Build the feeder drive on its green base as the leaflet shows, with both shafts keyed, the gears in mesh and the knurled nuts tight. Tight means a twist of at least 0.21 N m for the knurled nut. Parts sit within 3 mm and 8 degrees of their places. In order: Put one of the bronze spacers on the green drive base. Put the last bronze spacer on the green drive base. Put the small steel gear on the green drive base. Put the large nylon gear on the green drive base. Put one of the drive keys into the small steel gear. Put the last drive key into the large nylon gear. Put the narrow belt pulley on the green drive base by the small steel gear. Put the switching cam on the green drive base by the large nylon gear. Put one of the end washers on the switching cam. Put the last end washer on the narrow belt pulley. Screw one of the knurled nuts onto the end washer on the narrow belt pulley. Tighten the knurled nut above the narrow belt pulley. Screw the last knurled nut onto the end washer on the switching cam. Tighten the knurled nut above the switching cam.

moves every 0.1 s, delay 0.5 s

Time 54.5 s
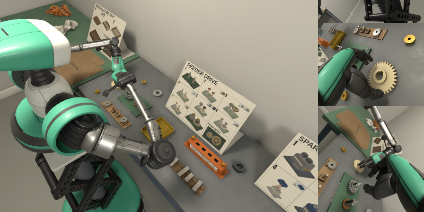C547 R448678456506594534442476578010t515529624i515564625m506544574r490541566l479539559e496668352 L428715514500600500487500599075t515499625i524408626m506408626r490460566l479461560e354661508

Lt500492499i500506500m500506500r500500499l500500499
Lt499505500i500499500m500499501r500500501l500500501
Li500499500
R500501500499500500500 Lt500499500i500503500m500503500
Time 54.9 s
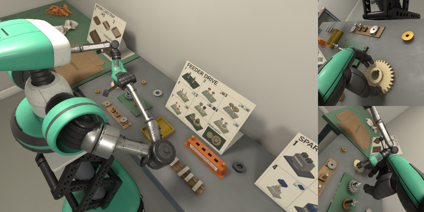C547 R448678456506594534442476578010t515529624i515564625m506544574r490541566l479539559e496668352 L428721514500600500487500599058t515489625i523416626m506416625r490460566l479461560e353662507

R498507498498500501500 L500500499t500495500i500505500m500505500
R495514496496500501500 L500501499i500505500m500505500
R491524494493500501500 Lt500496500i500505500m500505500
R488532492490500501500 Lt500497500i500505500m500505500
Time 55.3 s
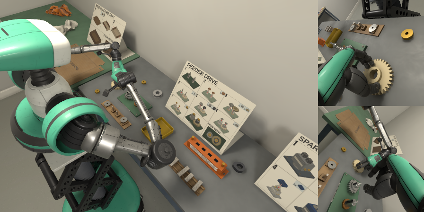C547 R448678456506594534442476578010t515529624i515564625m506544574r490541566l479539559e496668352 L428722514500600500487500599048t515484624i523420625m506421625r490460565l479461559e354663507

R486541490487500502500 Lt500502500i500505500m500505500
R485545489486500502500 Lt500494499i500503499m500503499
R485542490487500502500 Lt502479495i499508498m500508497r500500497l501499498
R487535492489500502500 Lt503466490i499513497m500513495
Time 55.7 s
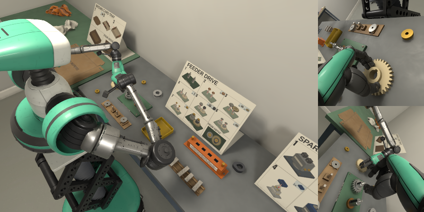C547 R447682455505595530442479579010t515529624i515564625m506544574r490541566l479539559e495669352 L428723514500600500487500599040t515481624i523425625m506426625r490460566l478461560e354663507

R490526494492500502500 Lt503465489i498516496m499515494r500500497l501500497
R494517495494500501500 Lt503466488i498518495m499517493r500500497l500500498
R498508497 Lt503466488l500500498
Lm500517494r500500497l500500498
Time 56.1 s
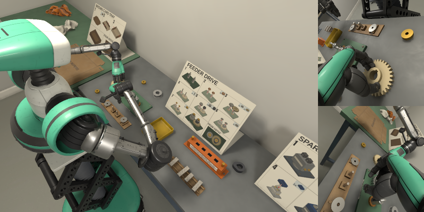C547 R440700450502599511442492581010t515529624i515564625m506544574r490541566l479539559e492674354 L428723513500600500487500599037t515481624i524429625m506429625r490460566l478461559e354663507

L500498500l501499498
L500495500r500499497l501499498
L500488500
L499479500r500499498l500500498
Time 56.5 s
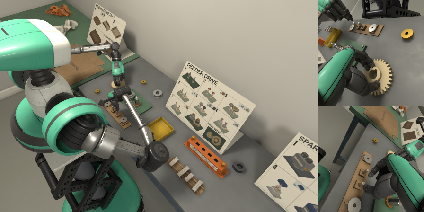C547 R437710447500600500443500582010t515529624i515564625m506544574r490541566l479539559e490677355 L428723514500600500487500599034t515478624i524429625m505429625r490460562l479460556e354663507

L499466500
L501456498
L505453492500499500500r500499499l500499499
L512458483500498501500
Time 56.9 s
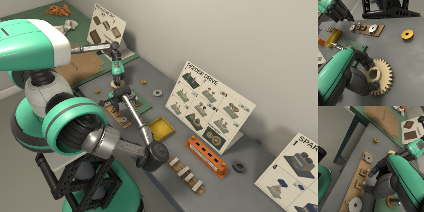C547 R437710447500600500443500582010t515529624i515564625m506544574r490541566l479539559e490678355 L428721514500600500487500599034t515478624i524429625m506429625r490459559l479459553e354662507

L523475469500496501500
L533490457500494500500r499499499e517504500
L537498452500494500500e521506498
L537499451500493500500e525508497
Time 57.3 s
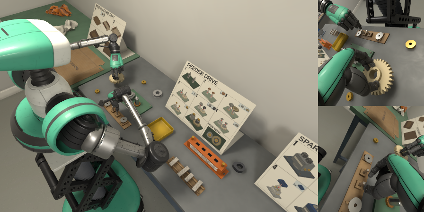C547 R437710447500600500443500582010t515529624i515564625m506544574r490541566l479539559e490677355 L428706513500600500487500599034t515478624i524429625m506429625r490459557l479459552e352659508

L537500450499493499500e527510495
R499500500 L536500451499493499500
L535499454500494499500
L531501460500495499500
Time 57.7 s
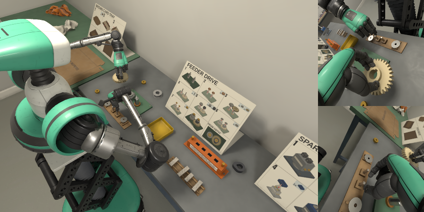C547 R437710447500600500443500582010t515529624i515564625m506544574r490541566l479539559e490678355 L439697499500600501480499598034t515478624i524429625m506429625r490458556l478458551e357658509

L522505472500496499500
L512508484
L504506494
hold
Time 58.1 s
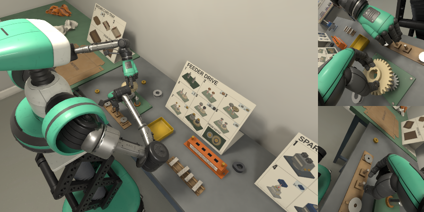C547 R437710447500600500443500582010t515529624i515564625m506544574r490541566l479539559e490677355 L455697478499600500471500596034t515478624i524429625m506429625r490457556l478458551e368662507

hold
hold
L501506499500499499500
L501512499
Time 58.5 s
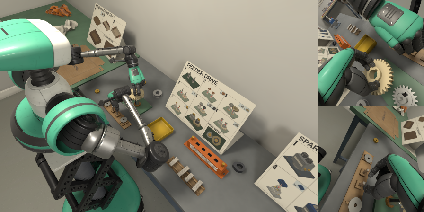C547 R437710447500600500443500582010t515529624i515564625m506544574r490541566l479539559e490677355 L463699468500600501467499594034t515478624i524429625m506429625r490457556l478458551e377664504

L500515500499499500500
L500514500
L500514500
L500513500
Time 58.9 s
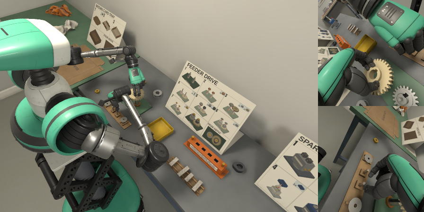C547 R437710447500600500443500582010t515529624i515564625m506544574r490541566l479539559e490677355 L463700468500600500466500594034t515478624i524429625m506429625r490457556l478458551e377665504

L500514500
L500514500
L500509500
hold
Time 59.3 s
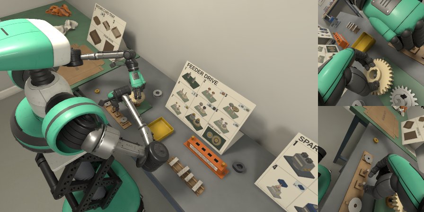C547 R437710447500600500443500582010t515529624i515564625m506544574r490541566l479539559e490677355 L463706467500600499465501594034t515478624i524429625m506429625r490457556l478458551e376667503

hold
hold
hold
L500501499
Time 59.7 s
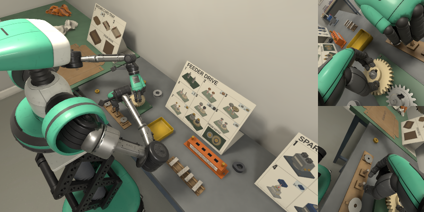C547 R437710447500600500443500582010t515529624i515564625m506544574r490541566l479539559e490677355 L463712468500600500465501594034t515478624i524429625m506429625r490457556l478458551e376669502

L500503499
L500505500
L500505500
hold
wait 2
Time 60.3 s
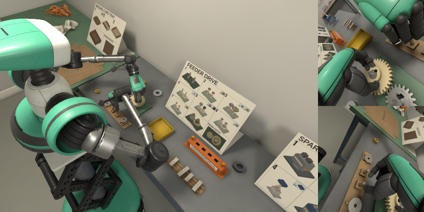C547 R437710447500600500443500582010t515529624i515564625m506544574r490541566l479539559e490677355 L463713467500600500465500594034t515478624i524429625m506429625r490457556l478458551e376670502

R502506499 L500502500
R503513499 L501505500
R502516499 L501506499
R501514499 L500504500
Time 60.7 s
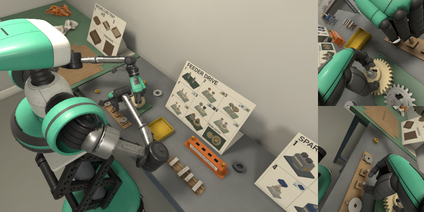C547 R437710447500600500443500582010t515529624i515564625m506544574r490541566l479539559e490677355 L463715468500600500465501594034t515478624i524429625m506429625r490457556l478458551e376670501

R500509500 L500502500e500498502
R500503500
hold
hold
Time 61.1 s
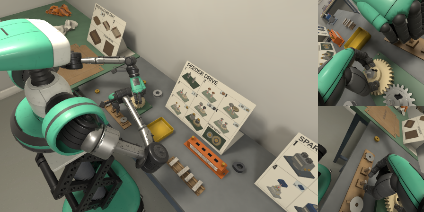C547 R437714447500600500442500582010t515529624i515564625m506544574r490541566l479539559e489678354 L463716468500600500465501594034t515478624i524429625m506429625r490457556l478458551e376671501

hold
hold
R500501500t500505500i501495500 Lt502482496i498510498m500509498
Lt500499500i500501500m500501500
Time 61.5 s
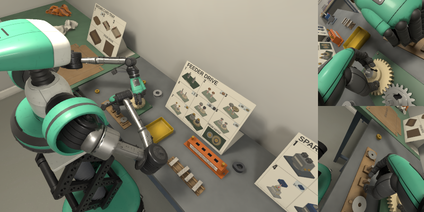C547 R437717447500600500443500582010t515529624i515564625m506544574r490541566l479539559e488679353 L463717468500600500465500594034t515478624i524429625m506429625r490457556l478458551e376670501

Rt500505500i501495500 Lt500501500i500499500m500499500
Rt500504500i500495500 L500499500t500501500i500498500m500498500
Rt500504500i500496500 L500499500t500501500i500498500
Rt499504500i500495500 L500498500t500502500i500498500m500498500
Rt500502499i500498499 L500491500t500508500i500493500m500492500r500500503l500501501
Rt501506498i501493498m500500498r500500499l500501499 L500483500t500506500i500494500m500494500r500501504l501502505
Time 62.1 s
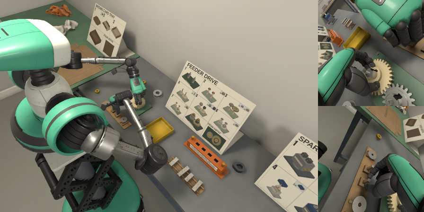C547 R438717447500600500443500582003t515533624i516560625m506544574r490541566l479539559e488679353 L463717467501600500465501594037t515480624i524428625m506428626r490457556l478458551e376670501

Rt501510496i502490496m500500497r500500497l501500497 L499471500r501503504l500501504
Rt501511496i502489496m500500497l501500497 L499462503501500499500r500501505l500501502
Rt501511497i502488496m500500497r500500497l501501497 L499464518503499497500r500501505l500500502
Ri502489496m500500497r500500497l501500497 L498473535505497495500r500500504
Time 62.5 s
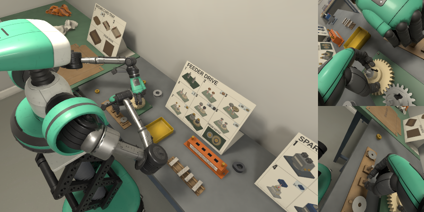C547 R437717447500600500443500582000t515536625i516556626m506544574r490541566l479539559e488679353 L463716467501600500465501594042t515482624i524425626m506425626r490457556l478458551e376670501

R500499500m500500497l500500498 L497484548506496493500
R500497500t501511496m500500497r500500497l500500498 L497491554507496491500r500500501l500500502
R500494500 L497495557507495491500t500499500r500500501e479489507
R500491500m500500497r499501497l500501498 L497496557508495491500
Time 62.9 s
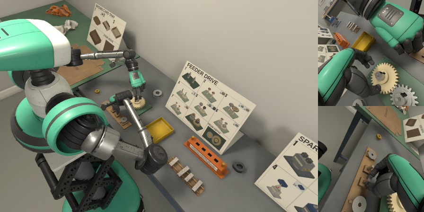C547 R438717447500600500443500582000t515537624i516555625m506544571r490540563l479539556e488679353 L463703469502600501465500594052t515487624i524420625m506420626r490460562l478460555e376667503

R500488500 L497496556508495490500l501500501
R501485501m500500497r500501498 L497496555507496490500
R503479507501500499500 L497496551506496491500
R505475517501499498500m500501498r500501499l500501499 L498497545506496492500l500501501
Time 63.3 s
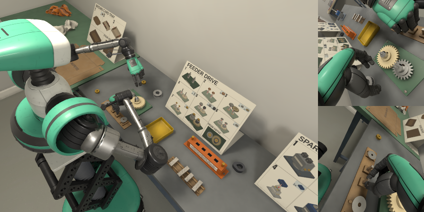C547 R437717447500600500443500582000t515537624i517555626m506544567r491540560l479539554e489679353 L463697490513599510460496591052t515487624i524420625m506420626r490460565l478460558e369662507

R510478534502497496500 L498498534505497494500
R515485547504496495500 L499498523503498496500
R516489551504496494500t502511497r500501499l500501500 L500499511
R514491546504497495500
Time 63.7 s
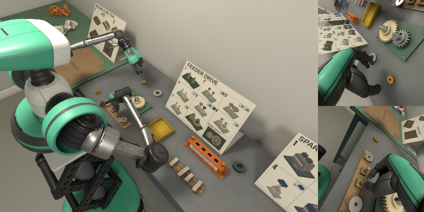C547 R438711447500600500443500582000t515537624i517555626m506544564r490541557l479540552e489678355 L462695515526594521453493588052t515487624i524420625m506420626r490460566l479460559e362659509

R510492535504498496500 L500499499
R507495523503499497500
R504497511
hold
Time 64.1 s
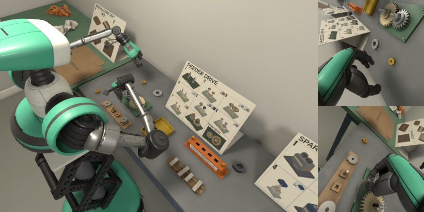C547 R443703463505600504439500579000t515537624i517555626m506545563r490542557l478541551e490675367 L461694528532591527449492585051t515487624i524420625m506420626r490460566l479461560e360658509

hold
hold
R502505501501500501500
R504509502502501501500
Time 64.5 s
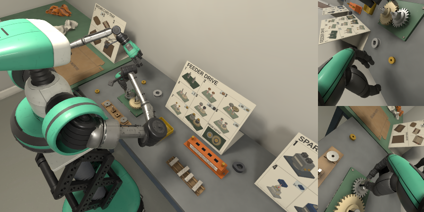C547 R447700477510599508437500578000t516537624i517555625m506545563r490543556l478542551e489672380 L461694528532591528449492585051t515487624i524420625m506420626r490460566l479461560e360658509

R504509502502501501500
R503506501501501501500
R501503502
R500501502
R500500502
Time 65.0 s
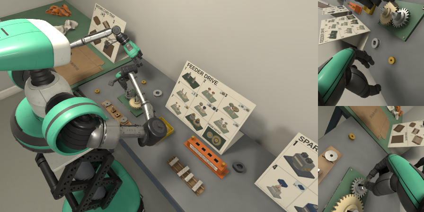C547 R448701477510599509437499578000t516537624i517555625m506545563r490543556l478542551e488672380 L461694528532591528449492585051t515487624i524420625m506420626r490460566l479461560e360658509

R501500501501501500500
R500500501
R500500501500501500500
R500500502500502500500t503512496
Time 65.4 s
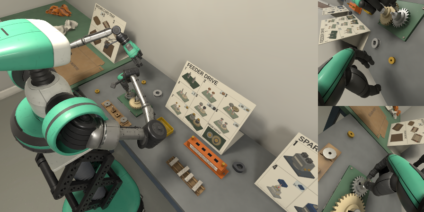C547 R449703478509599511438497579000t516537624i517555625m506545563r490543556l478542551e488673378 L461694528532591528449492585051t515487624i524420625m506420626r490460566l479461560e360658509

R501500501500503501500
R501501500500503501500
R502502500501503500500
R501504500501502500500
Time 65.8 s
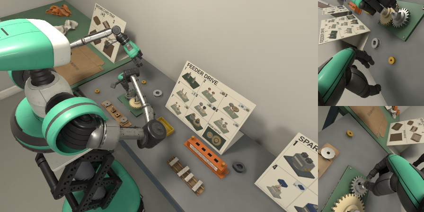C547 R449704479509599511439497579000t516537624i517555625m506545563r490543556l478542551e488674379 L461694528532591528449492585051t515487624i524420625m506420626r490460566l479461560e360658509

R500506500
R500507500
R500506500
R500505500
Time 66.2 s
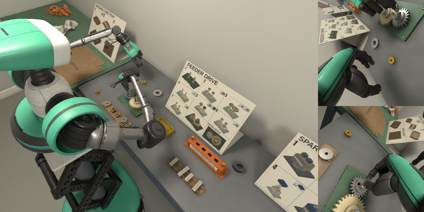C547 R450704479509599511442496581000t517537624i517555626m506545563r490543556l478542551e488674379 L461694528532591528449492585051t515487624i524420625m506420626r490460566l479461560e360658509

R500504500
R500505500
R500505500
R500504500
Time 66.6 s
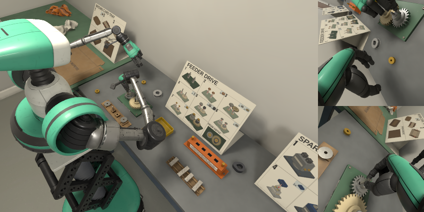C547 R450706479509599511443496582000t517537624i517555625m506545563r490543556l478542551e487675378 L461694528532591528449492585051t515487624i524420625m506420626r490460566l479461560e360658509

Rt501511496
hold
hold
R500499500t500506498i500495498
